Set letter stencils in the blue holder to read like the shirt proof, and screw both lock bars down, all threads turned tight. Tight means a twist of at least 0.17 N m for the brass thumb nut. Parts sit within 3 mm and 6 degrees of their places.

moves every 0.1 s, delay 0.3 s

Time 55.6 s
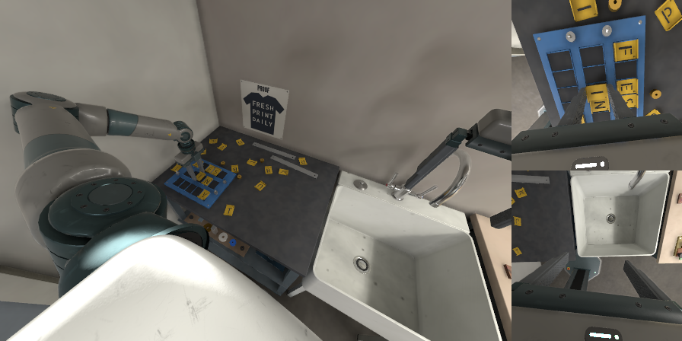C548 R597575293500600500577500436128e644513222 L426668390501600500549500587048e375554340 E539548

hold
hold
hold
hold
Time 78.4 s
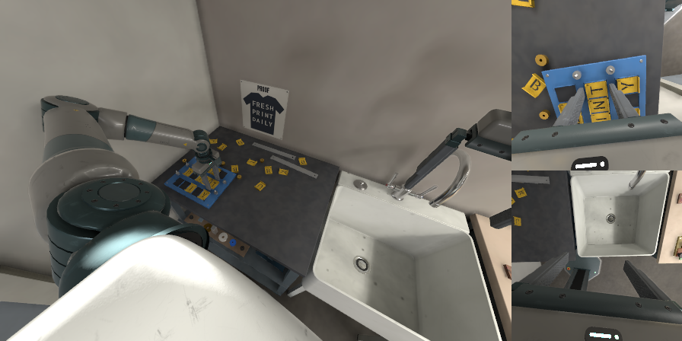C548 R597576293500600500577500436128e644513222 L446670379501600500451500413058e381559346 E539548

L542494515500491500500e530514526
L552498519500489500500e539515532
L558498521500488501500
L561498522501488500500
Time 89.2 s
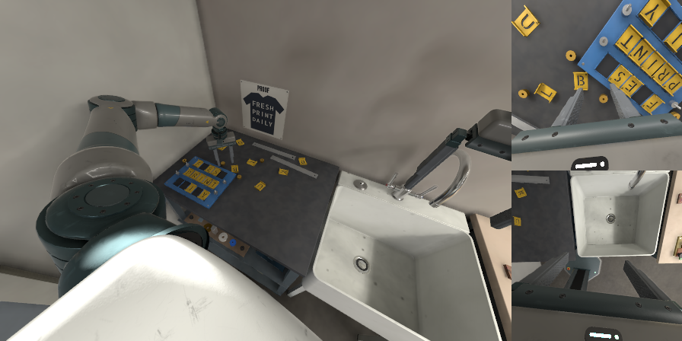C548 R597575293500600500577500436128e644513221 L462664409501600500403501475061e398565358 E539548

L555502518501534500500
L547506515501533500500
L533513510501528500500
L520517506501522500500
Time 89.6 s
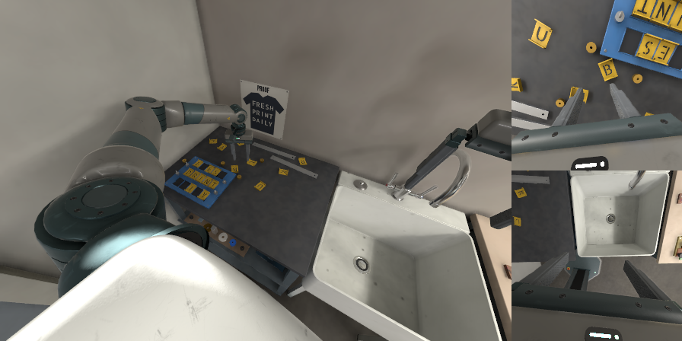C548 R597575292500600500577500436128e644513221 L483664416501600500401501514061e415569367 E539548

L508515502501514500500
hold
hold
hold
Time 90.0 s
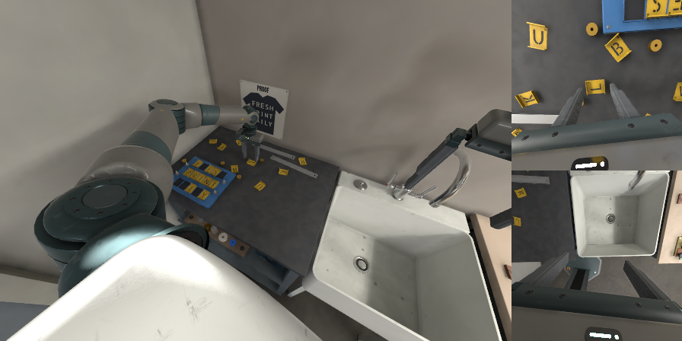C548 R597576292500600500577500436128e644513221 L493669420500600500410500544061e428573370 E539548

hold
hold
hold
hold
L500498498
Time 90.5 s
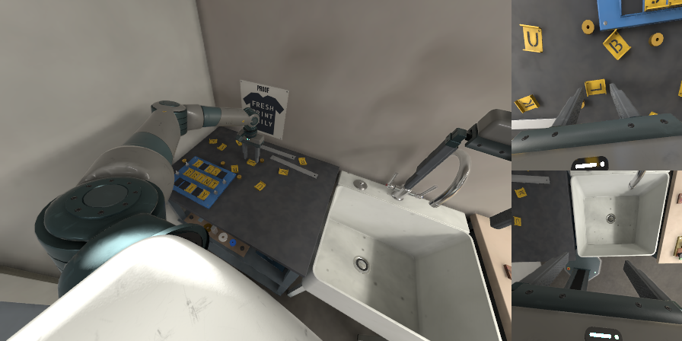C548 R597575292500600500577500436128e644513221 L494671420500600500412500547061e430574370 E539548

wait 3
L501505498
L502511497
L502514497
L501511498
hold
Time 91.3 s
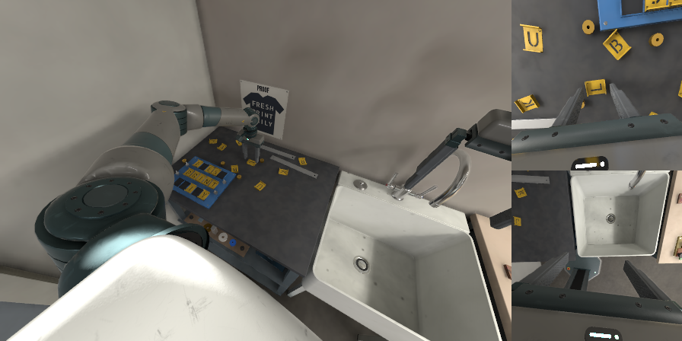C548 R597575292500600500577500436128e644513221 L494671420500600500412500547061e430574370 E539548

hold
L500499498
L500499498500500500484
hold
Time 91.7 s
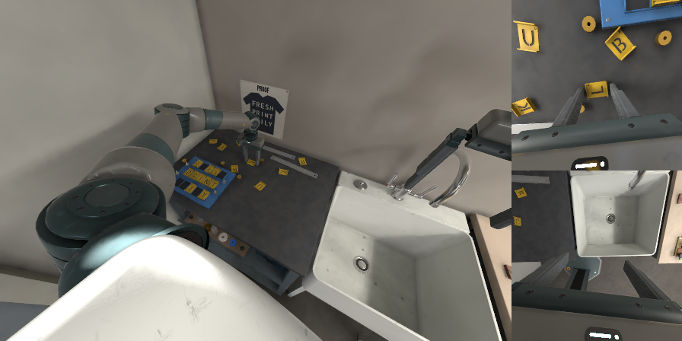C548 R597576292500600500577500436128e644513221 L494675420500600500412500547061e431577370 E539548

hold
hold
hold
L500498499500500500496
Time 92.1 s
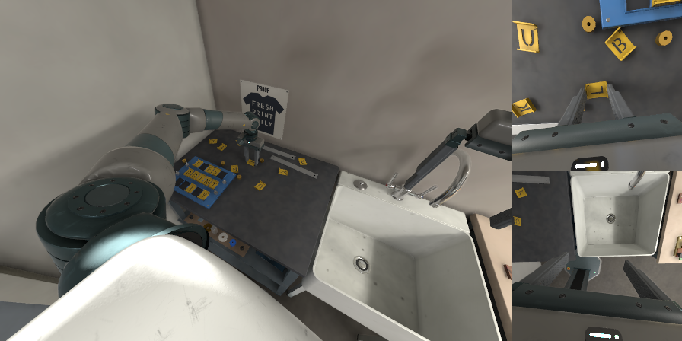C548 R597575292500600500577500436128e644513221 L494675420500600500412500547048e431577370 E539548

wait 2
L500484498
L499470498500499500500e495484502
L495462495500495500500
L488464489500490500500
L476474479500483500500
L464482471500476500500
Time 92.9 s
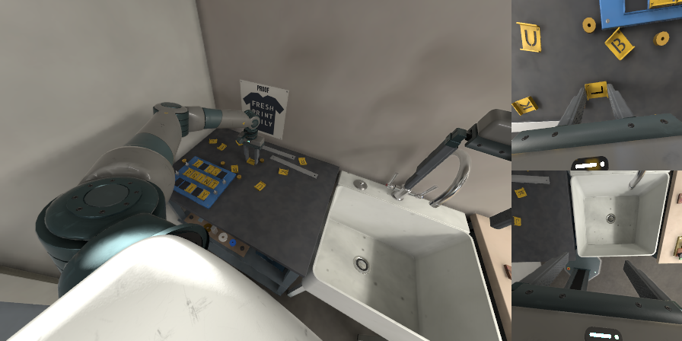C548 R597576292500600500577500436128e644513221 L494672420501600500412500547048e430575370 E539548

L453491462499471500500
L448495457499468500500
L445498455499466500500
L444498454499466500500
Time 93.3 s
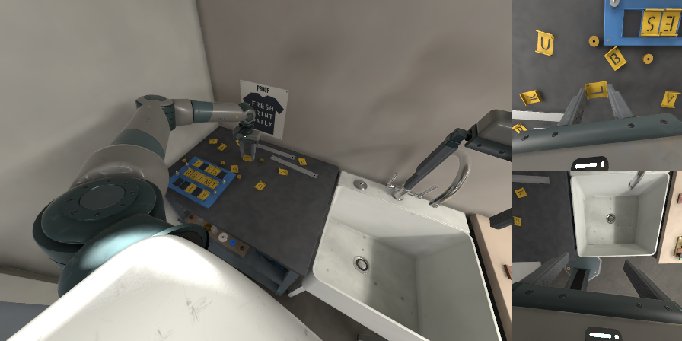C548 R597576292500600500577500436128e644513221 L488662415500600501405500532048e420569368 E539548

L444499454499466500500
L444499454499466500500
L444499454499465500500
L444499454499465500500
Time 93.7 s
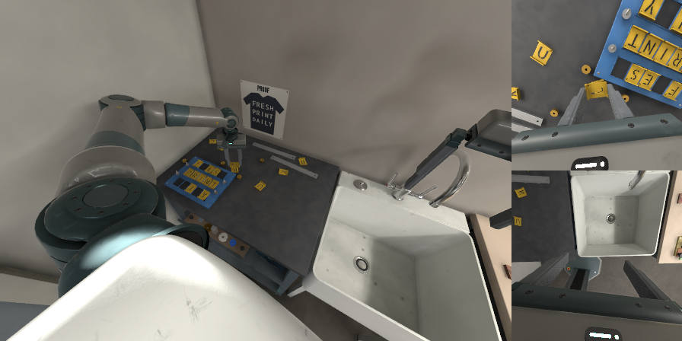C548 R597576292500600500577500436128e644513221 L470661401500600501400500494048e400565360 E539548

L444499455499466500500
L446499456499466500500
L450499459499466500500
L456500463500467500500e472481466
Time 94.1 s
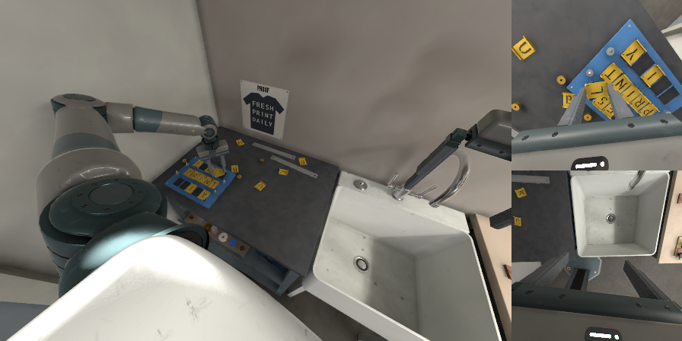C548 R597576293500600500577500436128e644513222 L451661387500600501410501456048e383559348 E539548

L466504472500472500500
L477508480500478500500
L487507488499487500500
hold
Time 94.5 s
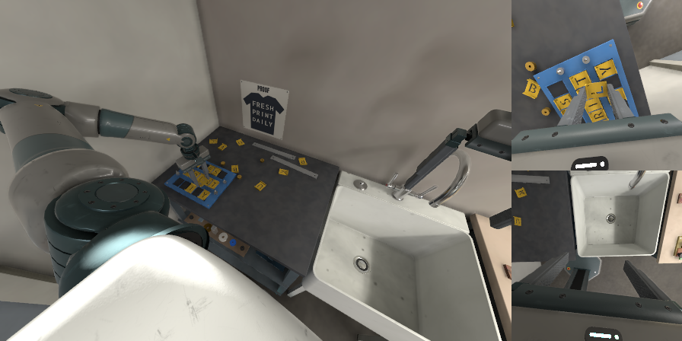C548 R597575293500600500577500436128e644513222 L434661373500600500434500425048e371550335 E539548

L498501498500498500500
hold
hold
hold
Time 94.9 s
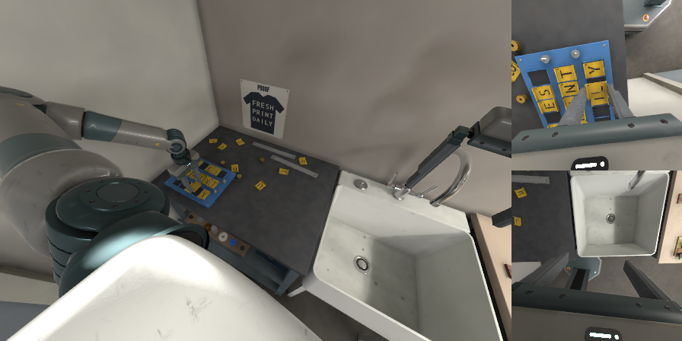C548 R597575293500600500577500436128e644513222 L428663369500600500450500413048e368547331 E539548

L502506497
L503514497
L503518497
L502517498
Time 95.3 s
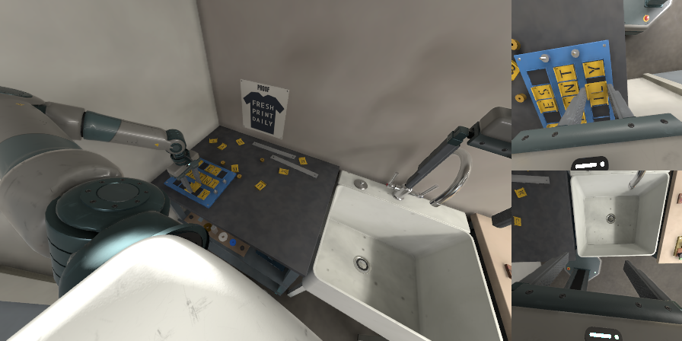C548 R597575293500600500577500436128e644513222 L428663369501600500451500413048e368547331 E539548

L501513498
L500509498500500500510
L500505498
hold
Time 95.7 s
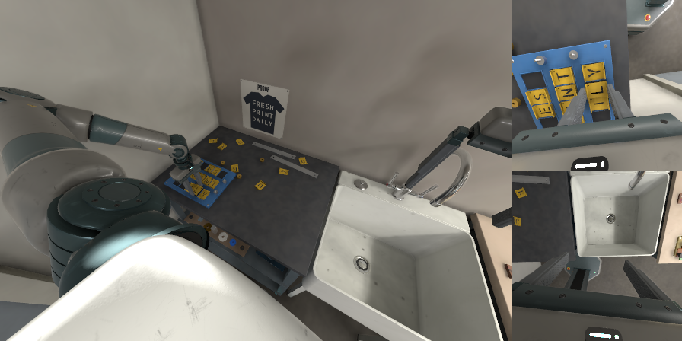C548 R597575293500600500577500436128e644513222 L429669368501600500451500413048e370549333 E539548

hold
L500499499
hold
hold
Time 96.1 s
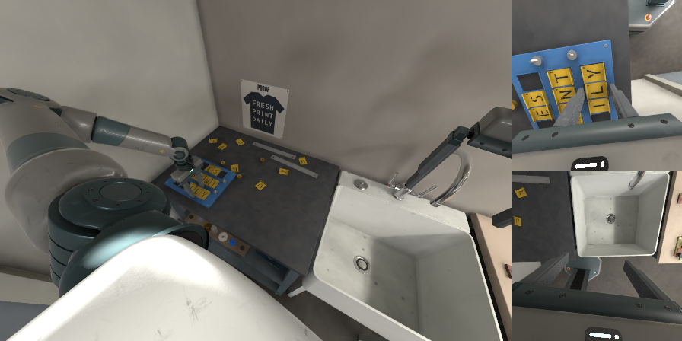C548 R597575293500600500577500436128e644513222 L429671368501600500451500413058e371550335 E539548

L500484499
L500471498
L500464499
L500468498
L500479499
L500489499
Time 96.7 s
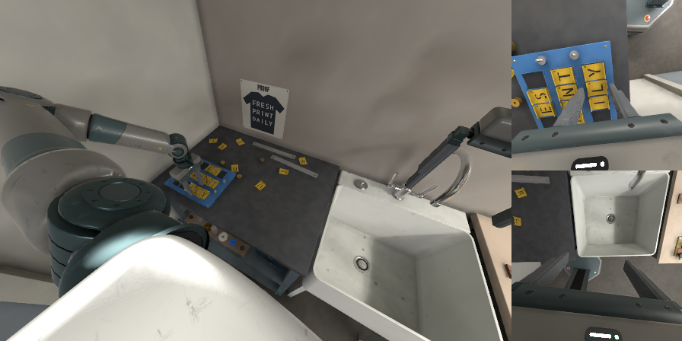C548 R597575293500600500577500436128e644513221 L428666368500600500451500413058e370549333 E539548

hold
hold
hold
hold
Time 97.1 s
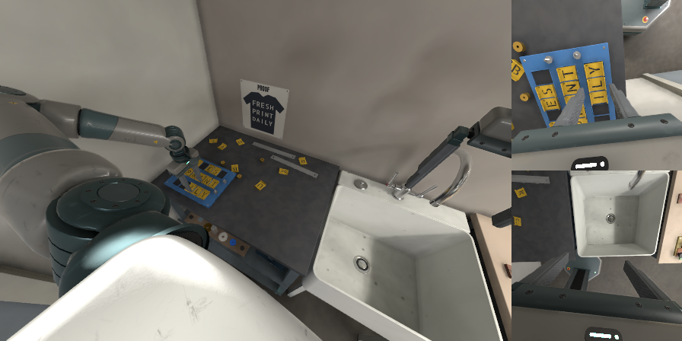C548 R597575293500600500577500436128e644513222 L428659368501600500451500413058e367546330 E539548

B499501496
B498505486
B496511472
B493517458
B491521446
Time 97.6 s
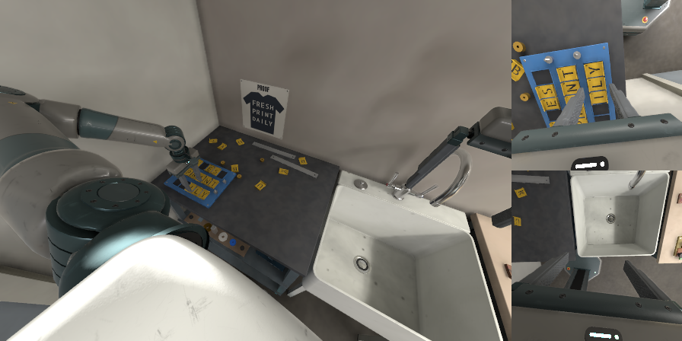C548 R597575293500600500577500436128e644513222 L428659368501600500451500413058e367546330 E539548

B490525436
B489528430
B488530426
B489530425
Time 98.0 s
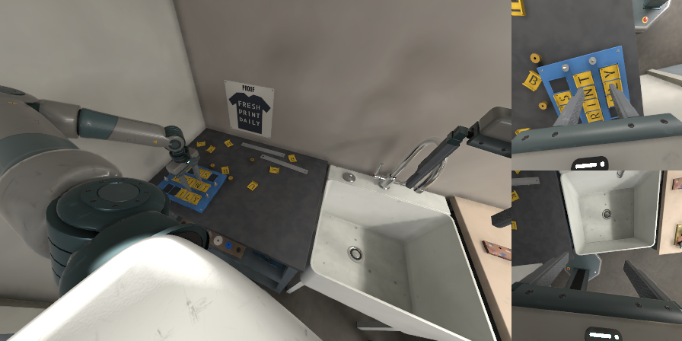C548 R597575293500600500577500436128e644513222 L428659368500600500451500413058e367546330 E539548

B490529427
L501499499 B490526432
B491523441
B492518452
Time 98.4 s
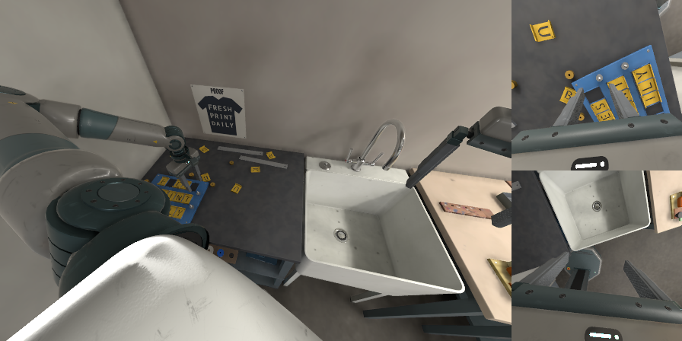C548 R597575293500600500577500436128e644513222 L428659368501600500451500413058e367546330 E539548

B495513466
B497507481
hold
hold
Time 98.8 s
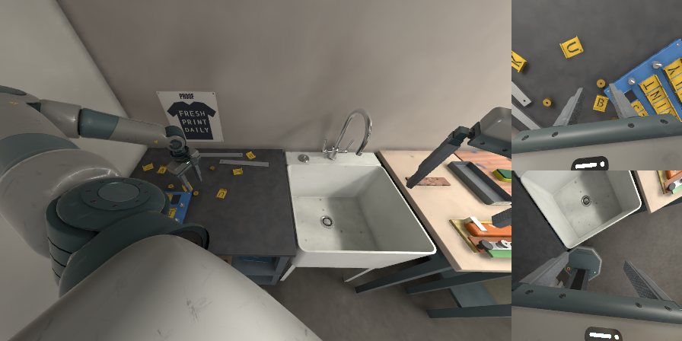C548 R598575293500600500577500436128e645513221 L429659368500600500451500413058e368546330 E539548

hold
hold
hold
hold
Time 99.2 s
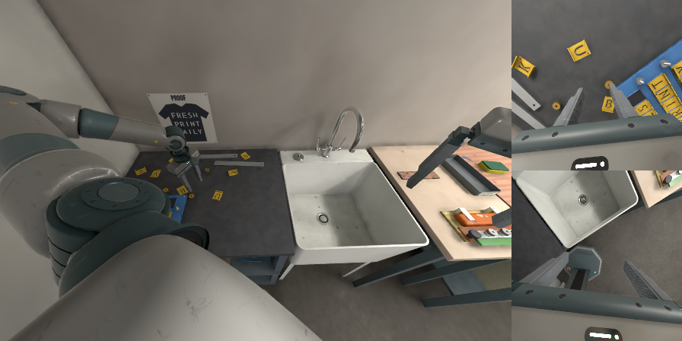C548 R598575293500600500577500436128e644513221 L429659368500600500451500413058e368546330 E539548

hold
hold
hold
L508499508500497500503
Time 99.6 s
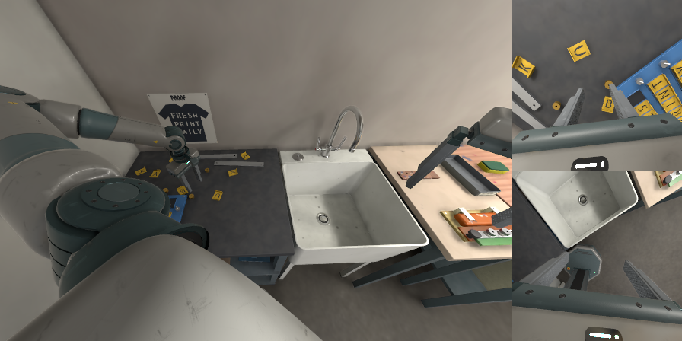C548 R597575293500600500577500436128e644513222 L428659368501600500451500413058e367546330 E539548

L517499518500493500500
L528499531500487500500
L535499540500482500500
L542499547500479500500
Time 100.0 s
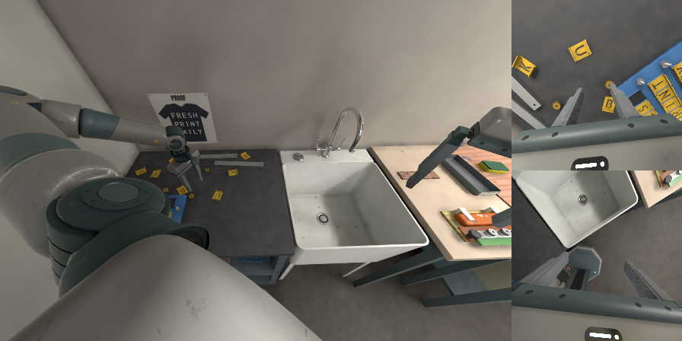C548 R597575293500600500577500436128e644513222 L430659369501600500452500412061e368546330 E539548

L545498551501477500500
L547498552501476501500
L547498553501475501500
L547498553501475500500
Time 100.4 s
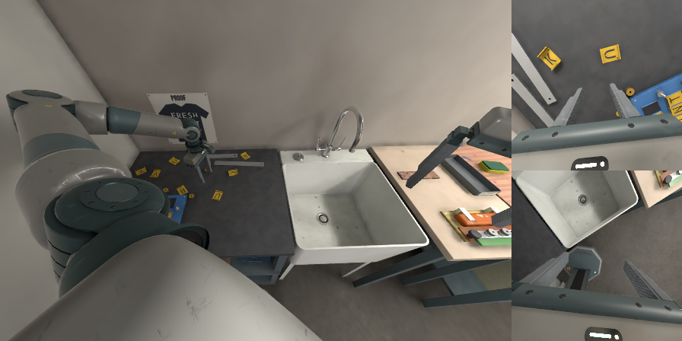C548 R597575293500600500577500436128e644513222 L441660383501600499471499404061e375553340 E539548

L547498554501475500500e553521537
L546498553501476500500
L547498554501476500500
L546499552501476500500
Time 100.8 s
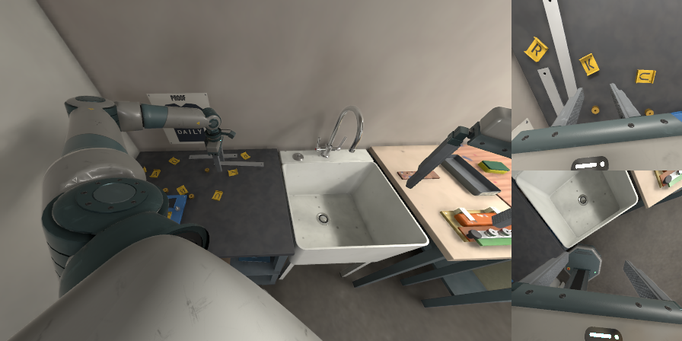C548 R597575293500600500577500436128e644513221 L457659401500600499499499400061e389562353 E539548

L545502551501475500500
L540509545502476501500
L533517537502477501500
L522524525502480501500
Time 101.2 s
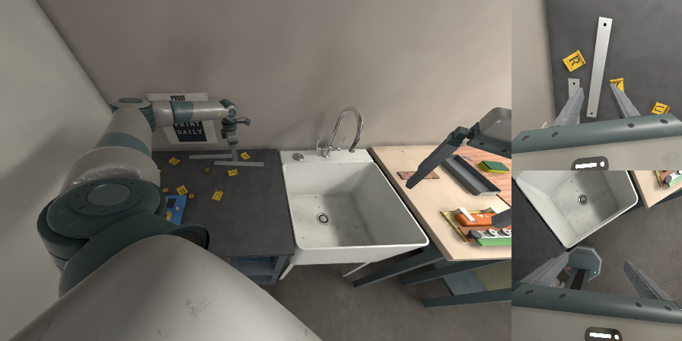C548 R597575293500600500577500436128e644513221 L472660419501600499527499404061e408569363 E539548

L512525514501484500500
L504519505501490500500
L500510501
hold
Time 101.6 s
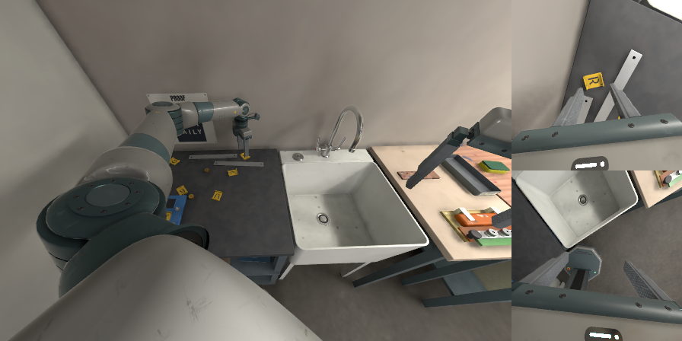C548 R597575292500600500577500436128e643513221 L483665431500600499551499414061e426574369 E539548

hold
hold
L500506499
L499512499
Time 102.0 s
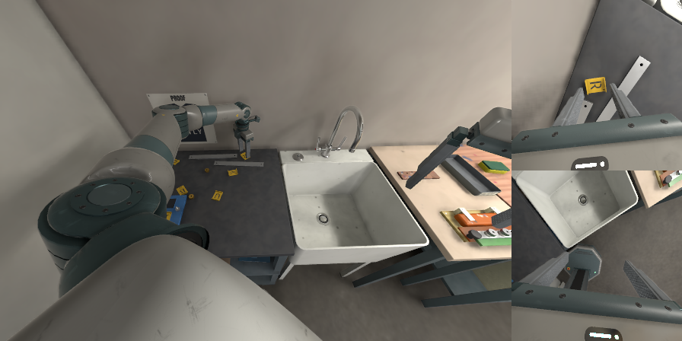C548 R597575292500600500577500436128e644513221 L484670432500600500557500418061e430577370 E539548

L499514499
L499511499
L500505499501501500500
hold
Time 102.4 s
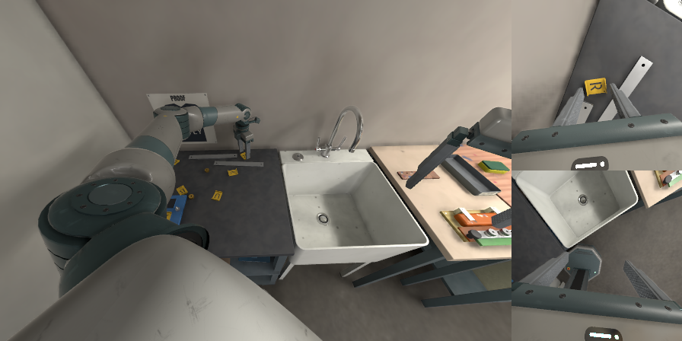C548 R597575292500600500577500436128e644513221 L484672432500600500556500417061e431578370 E539548

hold
L500499498500500500484
hold
hold
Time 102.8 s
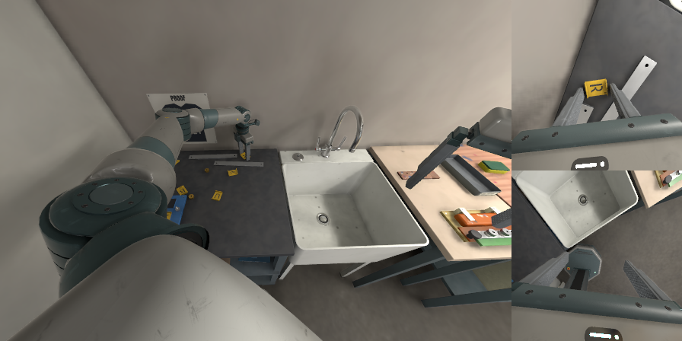C548 R597575292500600500577500436128e644513221 L483675432500600500556500417061e431580369 E539548

hold
L500499498500500500496
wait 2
L500484499
L499471498500499500500
L493464494500494500500
L484469486500489500500
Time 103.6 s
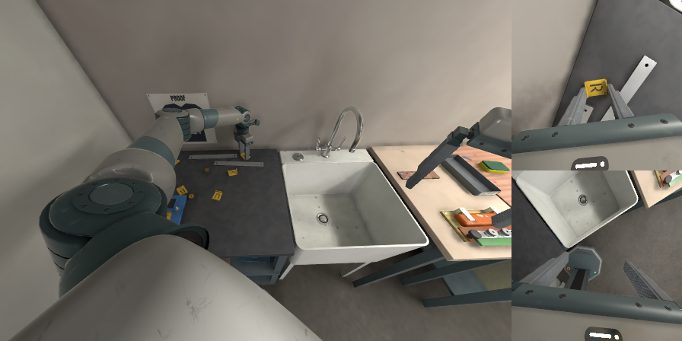C548 R597575292500600500577500436128e644513221 L483674432500600500556500417048e431580369 E539548

L471480476500484500500e462483492
L459489468500480500500e452486486
L448496461499473500500e445487480
L443498457499467499500e440485474
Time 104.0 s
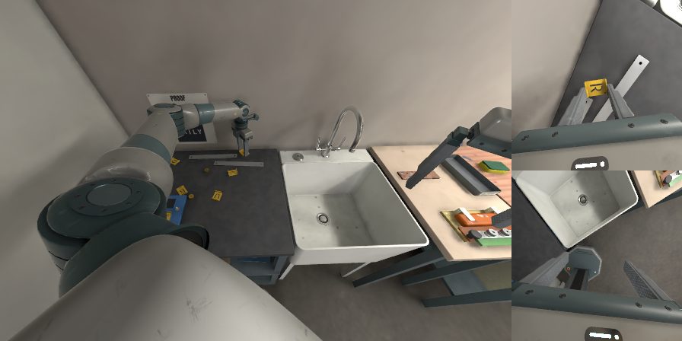C548 R597575292500600500577500436128e644513221 L481666431500600501560500420048e426575369 E539548

L441499455499463499500
L441499454499461499500
L441499454499461500500
L441499454499461500500
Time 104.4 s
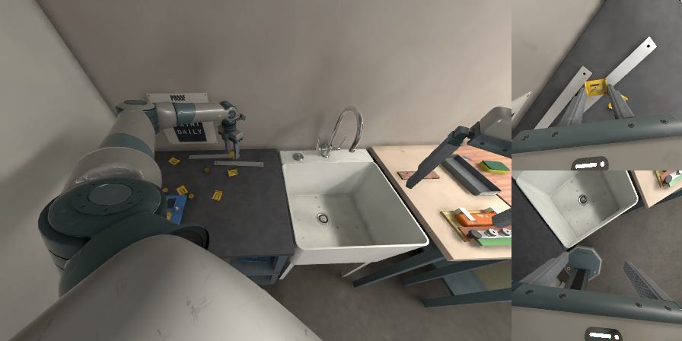C548 R597575292500600500577500436128e644513221 L466663420500600501580501440048e407570363 E539548

L441498455499461500500
L441498455500460500500
L440498455500460500500
L440499455500460500500
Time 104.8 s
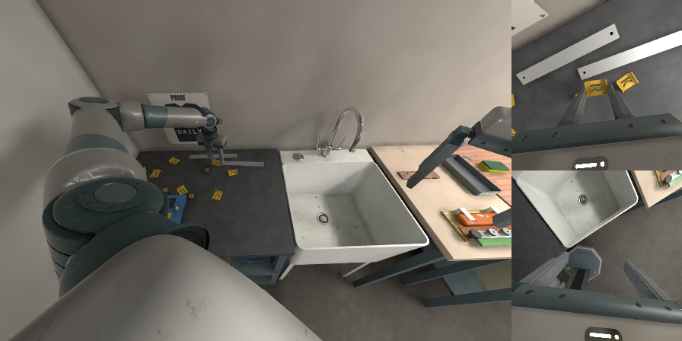C548 R597574293500600500577500436128e644513221 L446663405500600501598500481048e388562352 E539548

L440499455499460500500
L441499455499460500500
L441498455499461500500e474470460
L441499454500461500500
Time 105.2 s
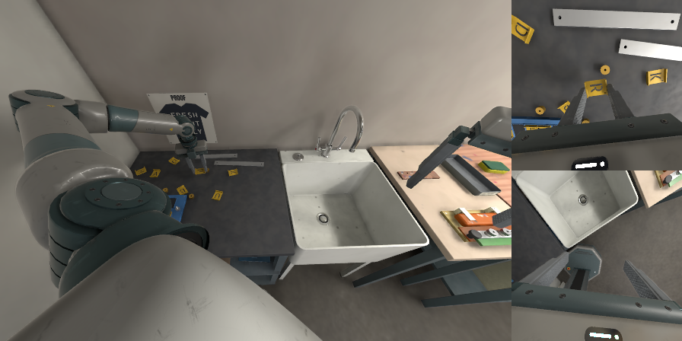C548 R597574293500600500577500436128e644513221 L426663391500600501596500527048e374552339 E539548

L441499455500461500500
L441499454500461500500
L441498455499461500500
L442498456500461500500e488477465
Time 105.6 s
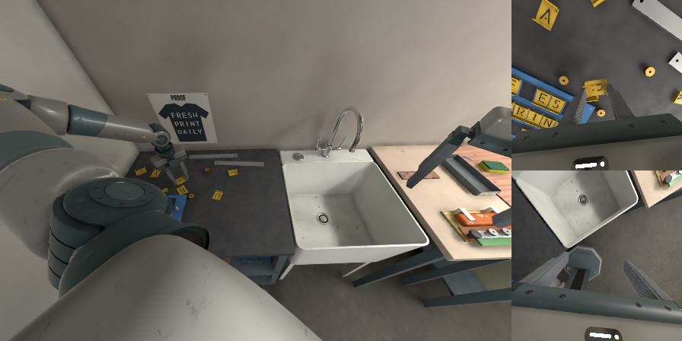C548 R597574293500600500577500436128e644513222 L406663377500600501574500567048e365541325 E539548

L446499460500464500500e490481468
L452501464500468500500e492486473
L464507472500473500500e495494484
L476512481500478500500
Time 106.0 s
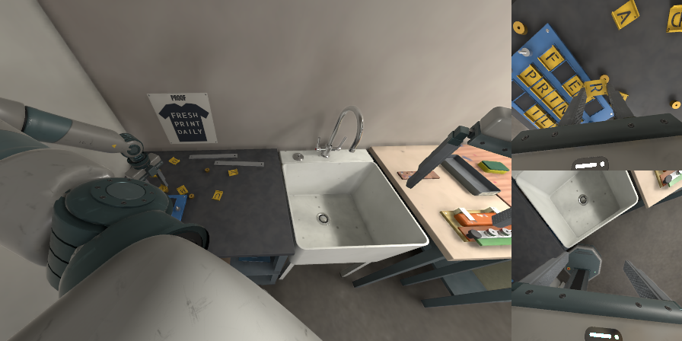C548 R597575293500600500577500436128e644513222 L387663362500600500537500593048e360531313 E539548

L487511489500486500500
hold
hold
hold
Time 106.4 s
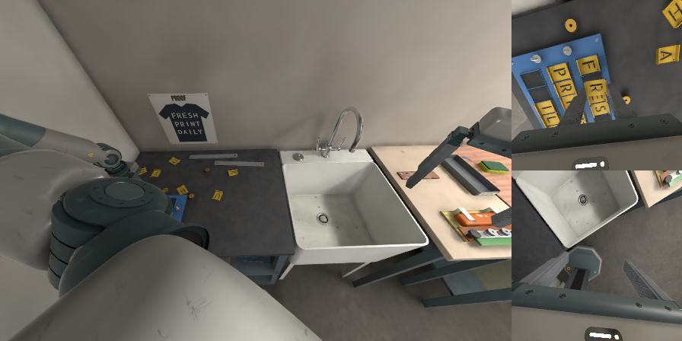C548 R598575293500600500577500436128e645513222 L373665353500600501504499600048e357528306 E539548

L500499498
hold
hold
hold
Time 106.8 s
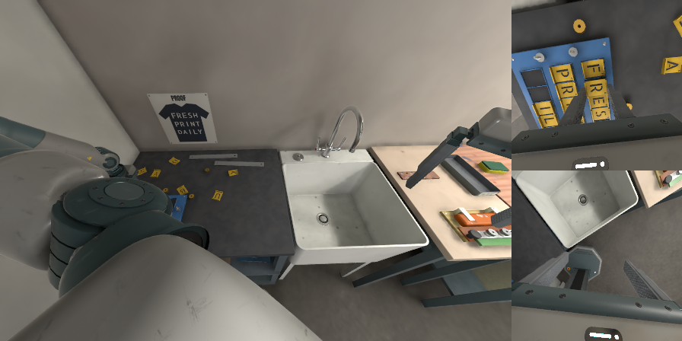C548 R598575293500600500577500436128e644513222 L372667351500600500498500600048e357529306 E539548

L500500500500499500500
hold
hold
hold
L500503498
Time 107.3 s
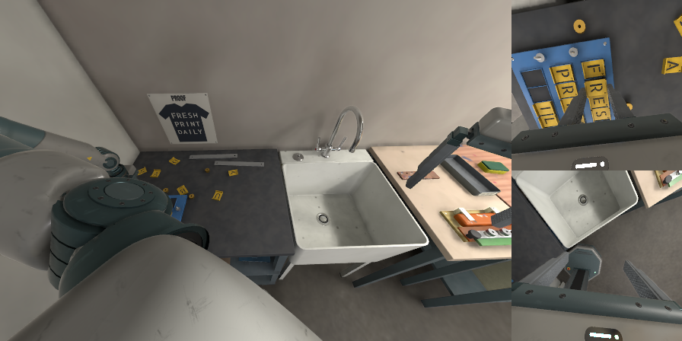C548 R598575293500600500577500436128e644513222 L372668352500600500498500600048e357529306 E539548

L500508498500501500500
L500510498
L500508499500501500510
L500504499
L500501499
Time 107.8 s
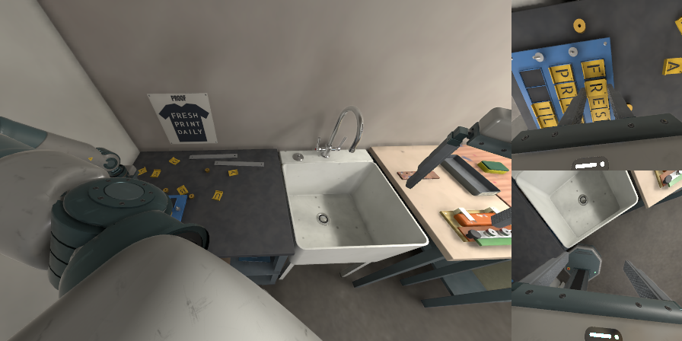C548 R598575293500600500577500436128e644513222 L372669352500600500497500600048e358530307 E539548

hold
hold
hold
hold
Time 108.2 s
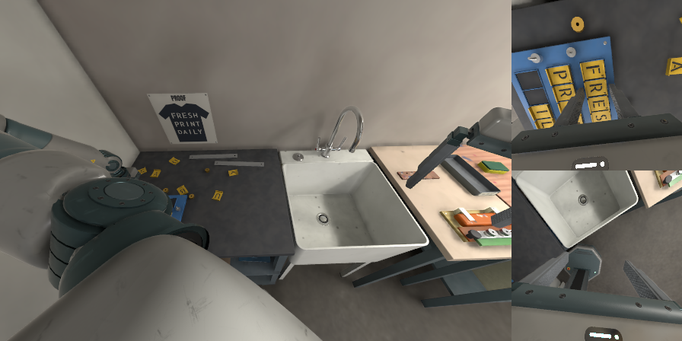C548 R598575293500600500577500436128e644513222 L371671352500600500498500600058e358531308 E539548

L500485499
L499472500
L494472509500504500500
L488483519500509500503
L481494533500516500500e500514508
L476499544500521500500e500524513
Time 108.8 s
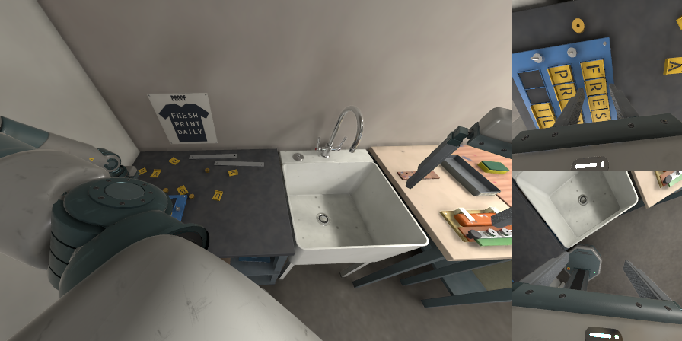C548 R598575293500600500577500436128e645513222 L371668352500600500498500600058e358529306 E539548

L471499552500525500500
L468499556501527500500
L467498558501528501500
L467498559501528501500
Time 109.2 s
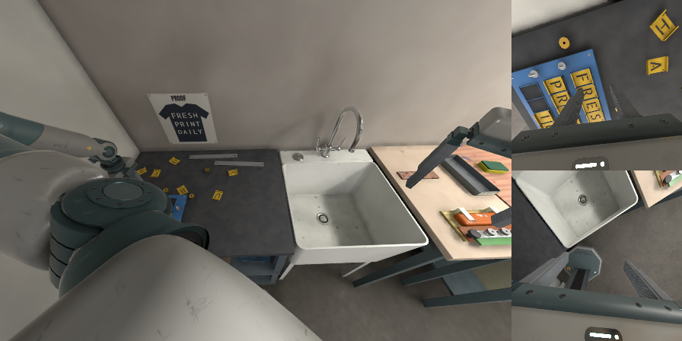C548 R597575293500600500577500436128e644513222 L366664361500600500513500599061e357531307 E539548

L467498559501528501500
L467499557501528501500
L470502552501528501500
L474507545501528501500
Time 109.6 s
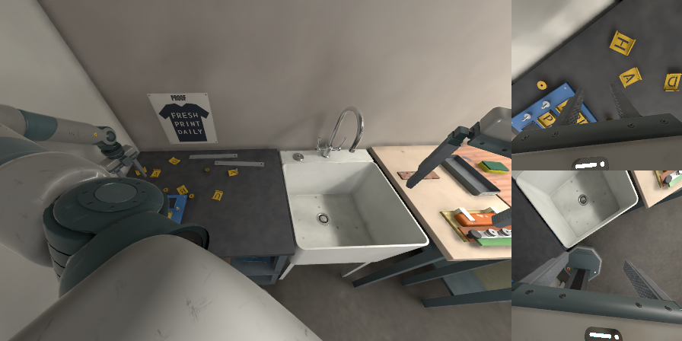C548 R598575293500600500577500436128e645513222 L356664380501600500543500590061e360541316 E539548

L481513532501525501500
L488517520501520501500
L494513509501513501500
L497507503
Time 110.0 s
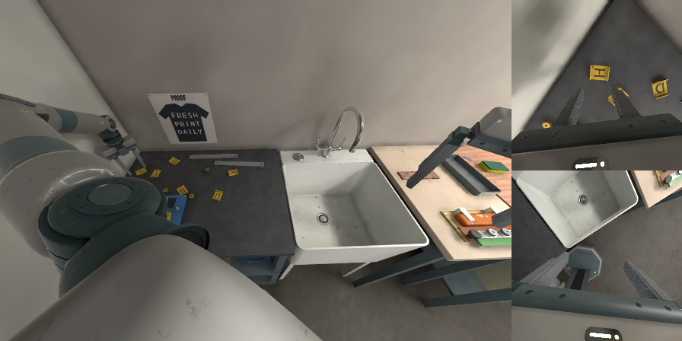C548 R598575293500600500577500436128e645513221 L346665398501600499569500572061e368551330 E539548

hold
hold
hold
hold
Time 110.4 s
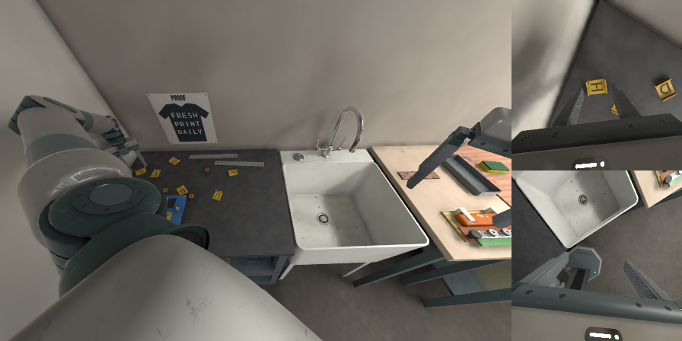C548 R598575293500600500577500436128e644513221 L343669404501600500581499558061e375557339 E539548

hold
hold
L501497498
hold
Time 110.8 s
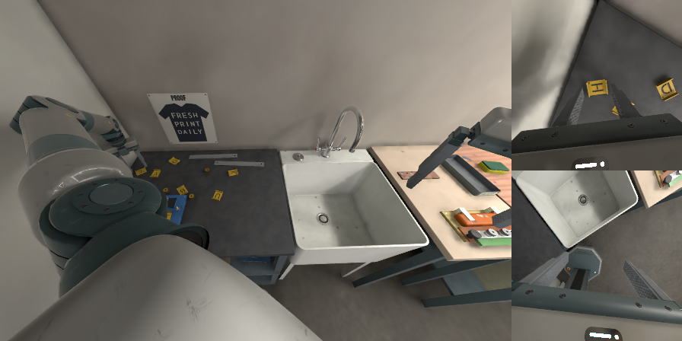C548 R598575293500600500577500436128e645513221 L342670404500600500581500558061e375557339 E539548

hold
hold
hold
L501506498
L502512498
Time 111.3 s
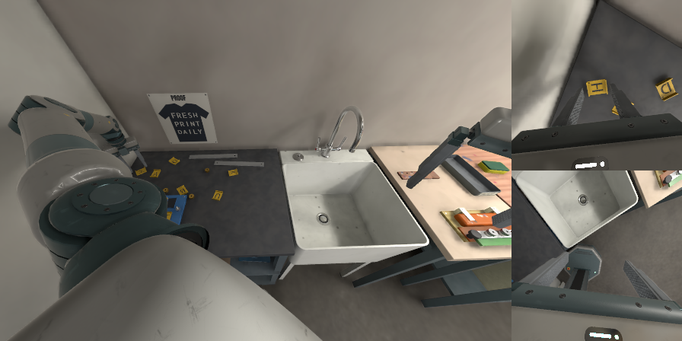C548 R598575293500600500577500436128e645513221 L342669404500600500581500558061e375557339 E539548

L502514498
L501511499
hold
hold
hold
